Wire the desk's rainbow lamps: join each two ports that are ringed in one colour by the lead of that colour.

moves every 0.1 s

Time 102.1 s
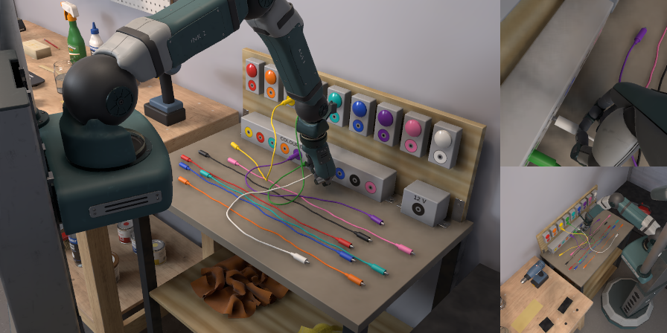C530 R541690567477576560549562439000t516537607i519553608m506546562e500560515

R504500504
R505499505
R505499505
R505499506
R505500505
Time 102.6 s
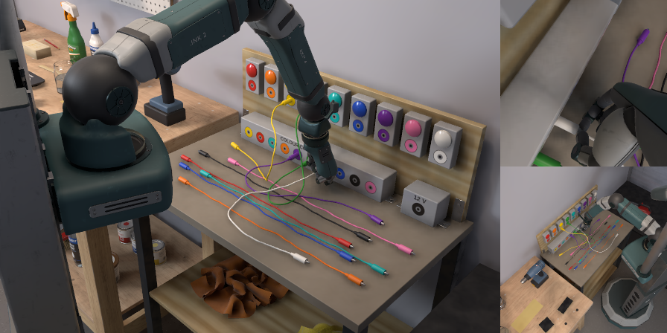C530 R542690568477577560549562439000t516537607i520553608m506546562e500561515

R505499505
R506499506
R507499507
hold
hold
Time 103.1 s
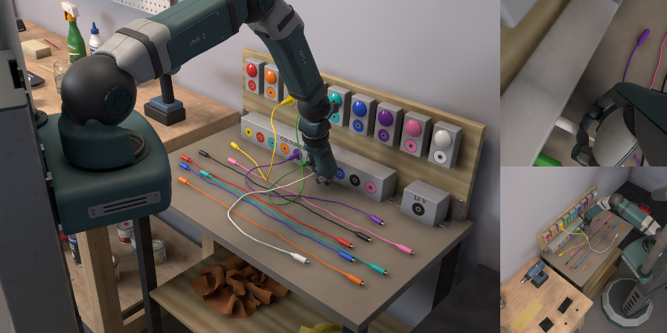C530 R542690568477577560549562439000t516537607i520553608m506546562e500562515

R504499504
R502499501
R500499500
R499499499
hold
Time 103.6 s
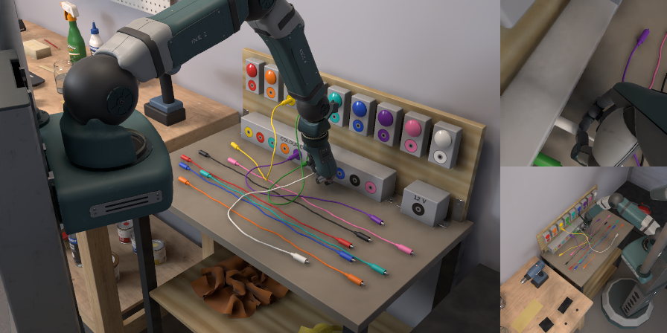C530 R542690568478576561549562439000t516537607i520553608m506546562e500561515

hold
Rt502510495i501491494
Rt502506497i501494496
Rt502505497i500495497
Rt501503498i499497497m500499503
Rt501497500i499504498m500499506
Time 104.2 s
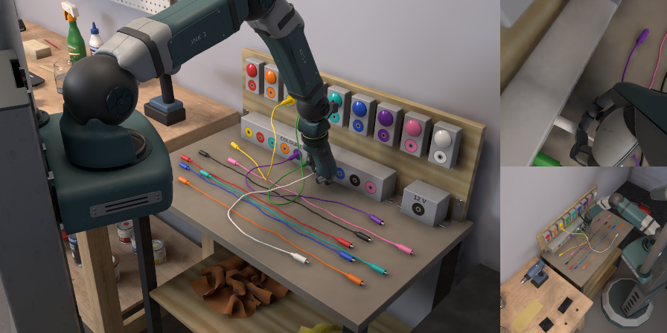C530 R542690568477576560549562439000t517537607i520553608m506545563e500561515

Rt501494500i499509499m500498508
Rt500494501i498510500m500500506
Rt500496500i498506501m500500506
Rm500500504
Rm500500502
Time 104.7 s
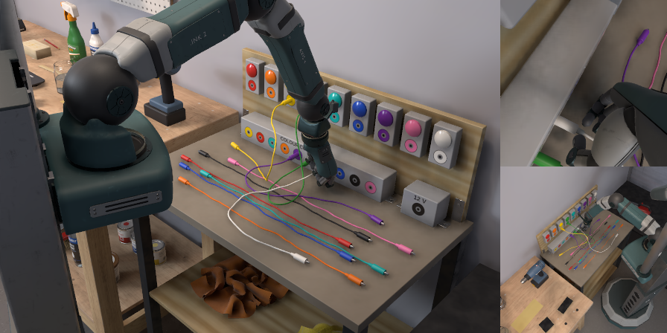C530 R542690568478576560549562439007t518531607i518563608m506544573e500561515

Rm500500501
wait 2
R499488492
R497475483500499500500
R488463476500496498500
R475458475501492497500
